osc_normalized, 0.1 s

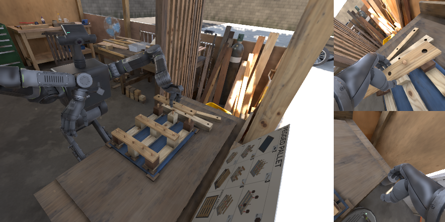R 346 -226 210, 0 0 -100, 37 -93 0, 62, tips 15 8 125, 21 85 126, 4 85 126, -12 85 122, -27 88 109. L 532 274 190, 0 0 -100, -2 -100 0, 45, tips 15 -18 124, 21 -77 126, 4 -77 125, -12 -78 122, -28 -74 109. Base. Camera 980 -443 726, -47 67 -58, 80 60 5

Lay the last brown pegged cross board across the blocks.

[0.001, 0.002, 0.000, 0.000, 0.000, 0.000, -0.30, 0.000, 0.000, 0.000, 0.000, 0.000, 0.000, 0.000, 0.000, 0.000, 0.000, 0.000, 0.000, 0.000, 0.000, 0.000, -0.005, 0.005, -0.029, 0.000, 0.000, 0.000, 0.38, 0.000, 0.000, 0.000, 0.000, 0.000, 0.000, 0.000, 0.000, 0.000, 0.000, 0.000, 0.000, 0.000, 0.000, 0.000, 0.000, 0.000, 0.000]
